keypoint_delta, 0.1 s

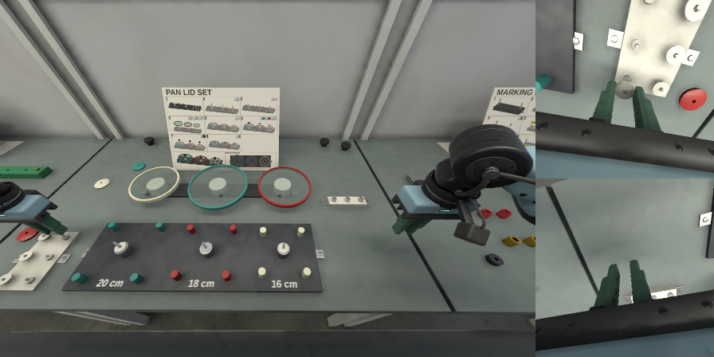R 310 369 201, 0 100 0, -100 0 1, 16. L -572 438 234, 0 100 0, -100 0 1, 25. Base. Head 0 46. Camera 496, 0 72 70, 100 0 0

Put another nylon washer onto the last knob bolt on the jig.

R500500500 L533477496526500500476500501 B500500500
